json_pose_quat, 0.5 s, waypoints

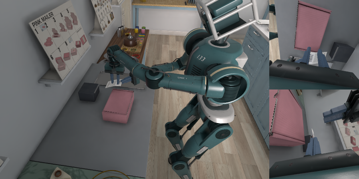R 520 -165 137, 86 51 -8, 10 -1 100, 0. L 559 -81 198, 3 -1 -100, 98 -17 3, 24. Base. Camera 440 847 869, 0 -78 -62, -100 0 0
{"right": {"position": [0.520, -0.165, 0.137], "rotation": [0.320, 0.381, 0.629, 0.598], "gripper": 0.000}, "left": {"position": [0.559, -0.081, 0.198], "rotation": [0.013, 0.766, 0.642, 0.006], "gripper": 0.024}, "base": [0.000, 0.000, 0.000]}

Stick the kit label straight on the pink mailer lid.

{"right": {"position": [0.481, -0.078, 0.130], "rotation": [0.315, 0.379, 0.628, 0.602]}, "left": {"position": [0.559, -0.080, 0.198], "rotation": [0.013, 0.766, 0.642, 0.007]}, "base": [0.000, 0.000, -0.001]}
